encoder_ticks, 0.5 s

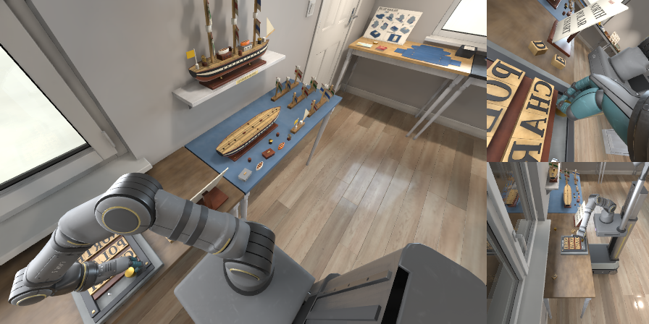R joints -27 49 31 87 151 -90 1, 331 248 45, 0 -1 -100, -40 -92 1, 3, tips 23 36 100, 20 48 104, 5 55 105. Torso joints 488. Base. Head -48 50. Camera -7 101 697, 43 -48 -76, -75 -67 0
1740,2605,2399,3039,3766,1029,2059,3,23,36,100,20,48,104,5,55,105,488,0,0,2048,1498,2612

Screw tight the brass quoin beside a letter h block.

1738,2603,2402,3040,3770,1030,2062,22,16,22,103,21,54,104,5,61,105,488,0,0,2048,1499,2611
